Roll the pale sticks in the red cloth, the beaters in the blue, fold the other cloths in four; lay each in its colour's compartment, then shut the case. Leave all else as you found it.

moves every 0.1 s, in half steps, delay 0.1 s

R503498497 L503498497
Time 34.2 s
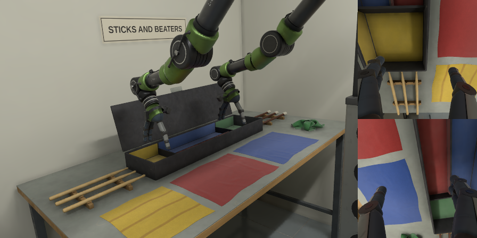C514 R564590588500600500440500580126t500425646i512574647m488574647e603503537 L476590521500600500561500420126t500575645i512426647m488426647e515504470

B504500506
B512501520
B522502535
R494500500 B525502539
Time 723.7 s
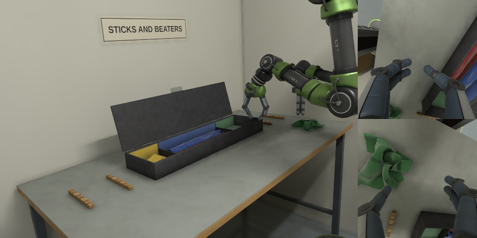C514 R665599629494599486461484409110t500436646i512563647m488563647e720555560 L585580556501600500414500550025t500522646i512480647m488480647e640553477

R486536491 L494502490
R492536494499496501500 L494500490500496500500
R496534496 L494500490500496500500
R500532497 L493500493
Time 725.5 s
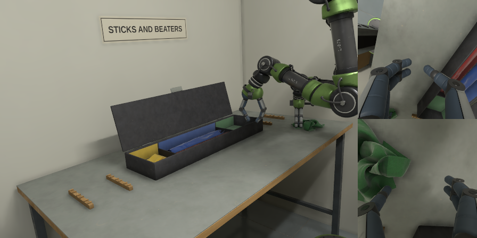C514 R662615628493599484464483408110t500436646i512563647m488563647e721554560 L581581552500600500411500545025t500522646i512480647m488480647e642553476

R501512499
R503516497
R500516497
R496514493
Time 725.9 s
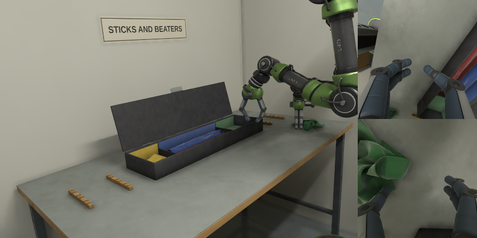C514 R663617628493599484464483408110t500436646i512563647m488563647e721554560 L581582552500600500411500545025t500522646i512480647m488480647e642553476

R491510487
R488506484
R486502481
R484500479
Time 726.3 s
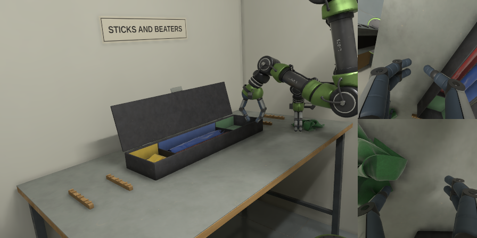C514 R661619626493599484464483408110t500436646i512563647m488563647e721554560 L581581552500600500411500545025t500522646i512480647m488480647e642553476

R482500476
R479500476
R479500476
R477500475
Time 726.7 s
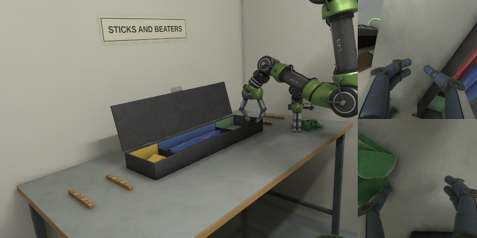C514 R657619622494599485464483408110t500435646i512563647m488563647e722554561 L581581552500600500411500545025t500522646i512480647m488480647e642553476

R476500473
R475500472t500501500
R473500470t500501499
R473500470
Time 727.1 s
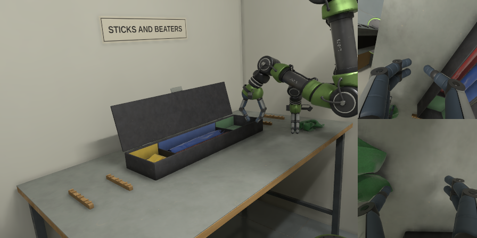C514 R653619618494599485464483408110t500436646i512563647m488563647e722555562 L581581552500600500411500545025t500522646i512480647m488480647e642553476

R472500469
R472500469
R472498469
R474498467
